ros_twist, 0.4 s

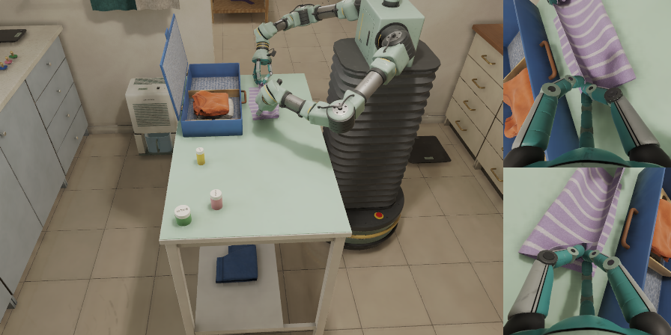R 531 -121 890, 10 70 -71, 99 -2 12, 8, tips 0 -14 146, -2 1 146, -17 9 145. L 534 113 900, 9 -70 -70, -99 0 -13, 4, tips 0 -2 145, 13 -6 148, -11 -8 143. Base. Camera 650 1597 1855, -3 -75 -66, -100 5 -1

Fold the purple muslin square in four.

right_twist: {linear: {x: 0.021, y: 0.000, z: -0.021}, angular: {x: 0.01, y: 0.07, z: -0.08}}
right_gripper: {position: 0.005}
right_thumb: {thumb_x: 0.000, thumb_y: 0.000, thumb_z: 0.000}
right_index: {index_x: 0.000, index_y: 0.000, index_z: 0.000}
right_middle: {middle_x: 0.000, middle_y: 0.000, middle_z: 0.000}
left_twist: {linear: {x: 0.028, y: 0.000, z: -0.031}, angular: {x: 0.01, y: 0.09, z: 0.08}}
left_gripper: {position: 0.000}
left_thumb: {thumb_x: 0.000, thumb_y: 0.000, thumb_z: 0.000}
left_index: {index_x: 0.000, index_y: 0.000, index_z: 0.000}
left_middle: {middle_x: 0.000, middle_y: 0.000, middle_z: 0.000}
cmd_vel: {linear: {x: 0.000, y: 0.000}, angular: {z: 0.000}}
